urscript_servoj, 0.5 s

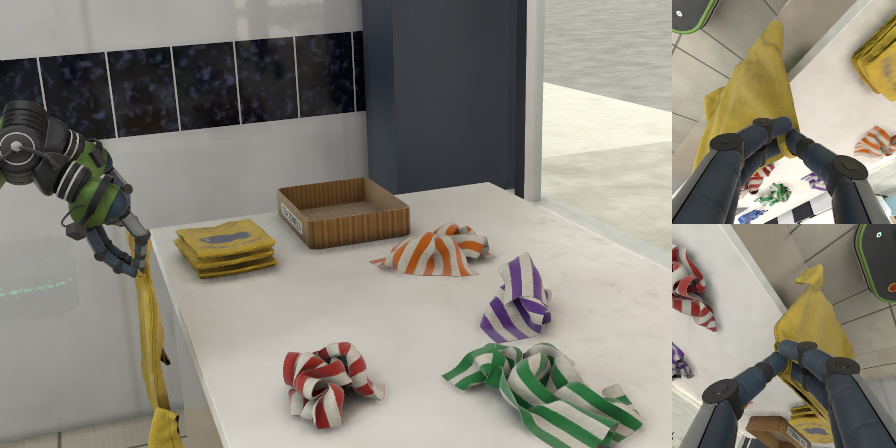R joints -15 -30 140 -30 -59 -129, 396 -189 197, 38 9 -92, -83 47 -29, 0, tips 0 -5 146, 12 4 147, -12 5 147. L joints -43 -20 134 -50 -83 -100, 396 74 198, 41 -13 -90, 74 62 25, 0, tips 0 6 145, 12 -1 146, -12 -6 147. Torso joints 721. Base. Camera 346 -1485 644, 27 91 -30, 95 -30 -5
servoj([-0.2562, -0.5270, 2.4488, -0.5314, -1.0296, -2.2486]) # right
rq_move(255) # right
set_thumb([0.000, -0.005, 0.146]) # right
set_index([0.012, 0.004, 0.147]) # right
set_middle([-0.012, 0.005, 0.147]) # right
servoj([-0.7584, -0.3470, 2.3355, -0.8754, -1.4517, -1.7400]) # left
rq_move(255) # left
set_thumb([0.000, 0.006, 0.145]) # left
set_index([0.012, -0.001, 0.146]) # left
set_middle([-0.012, -0.006, 0.147]) # left
set_torso([0.721])
set_base([0.000, 0.000, 0.0000])

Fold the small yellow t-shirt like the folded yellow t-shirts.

servoj([-0.2506, -0.5156, 2.4399, -0.5245, -1.0321, -2.2568]) # right
set_thumb([0.000, 0.022, 0.130]) # right
set_index([0.012, -0.018, 0.135]) # right
set_middle([-0.012, -0.014, 0.136]) # right
servoj([-0.7486, -0.3396, 2.3249, -0.8690, -1.4451, -1.7452]) # left
set_thumb([0.000, -0.020, 0.130]) # left
set_index([0.012, 0.017, 0.136]) # left
set_middle([-0.012, 0.015, 0.136]) # left
set_base([0.050, 0.000, 0.0008])
